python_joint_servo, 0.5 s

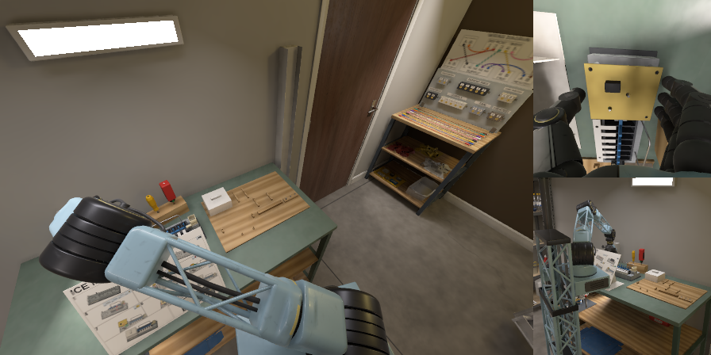R joints -66 62 -26 71 29 53 15, 575 659 94, 1 1 -100, 94 34 1, 127, tips 0 -76 176, 30 74 179, 0 74 179, -30 74 179. Torso joints 632. Base. Camera 20 184 928, 71 -17 -69, -24 -97 0
arm.servo_j([-1.153, 1.079, -0.450, 1.233, 0.500, 0.924, 0.267])
arm.gripper.move(0.127)
arm.move_thumb(0.000, -0.076, 0.176)
arm.move_index(0.030, 0.074, 0.179)
arm.move_middle(0.000, 0.074, 0.179)
arm.move_ring(-0.030, 0.074, 0.179)
torso.move(0.632)
base.move(0.000, 0.000, 0.000)

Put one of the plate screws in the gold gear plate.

arm.servo_j([-1.154, 1.069, -0.452, 1.235, 0.496, 0.932, 0.269])
arm.gripper.move(0.130)
arm.move_thumb(0.000, -0.078, 0.175)
arm.move_index(0.030, 0.075, 0.179)
arm.move_middle(0.000, 0.075, 0.179)
arm.move_ring(-0.030, 0.075, 0.179)
